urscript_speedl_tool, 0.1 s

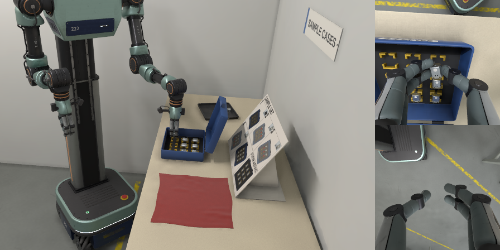R -470 718 1237, 0 100 0, 61 0 -79, 23, tips 0 -21 145, 12 20 147, -12 20 147. L -18 797 1396, 0 100 0, 6 0 100, 14, tips 0 15 145, 12 -15 146, -12 -18 147. Base. Camera 845, 3 47 88, 100 -5 0

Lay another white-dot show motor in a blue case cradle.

speedl(in_tool([0.000, 0.000, 0.000, 0.00, 0.00, 0.00]), a=5) # right
rq_move(208) # right
set_thumb([0.000, 0.000, 0.000]) # right
set_index([0.000, 0.000, 0.000]) # right
set_middle([0.000, 0.000, 0.000]) # right
speedl(in_tool([-0.004, 0.016, 0.012, 0.00, 0.00, 0.00]), a=5) # left
rq_move(255) # left
set_thumb([0.000, 0.000, 0.000]) # left
set_index([0.000, 0.000, 0.000]) # left
set_middle([0.000, 0.000, 0.000]) # left
set_base([0.000, 0.000, 0.00])
